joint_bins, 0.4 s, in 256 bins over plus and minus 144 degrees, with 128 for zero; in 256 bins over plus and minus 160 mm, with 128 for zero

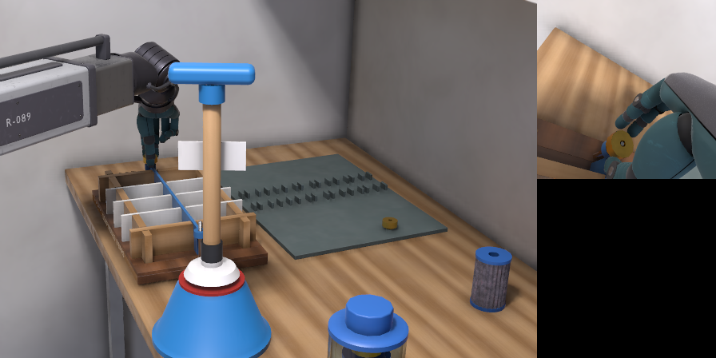R joints -39 89 78 25 -61 -45, 489 465 89, 0 -1 -100, 21 98 -1, 32, tips 15 24 122, 24 71 123, 6 71 123, -9 31 78, -18 32 69. Torso joints 622. Base. Camera 179 -1125 683, 30 88 -37, 95 -32 2

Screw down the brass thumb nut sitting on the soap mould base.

130 128 170 135 113 103 56 128 130 128 128 122 128 128 123 128 128 128 128 128 128 129 128 128 128 128
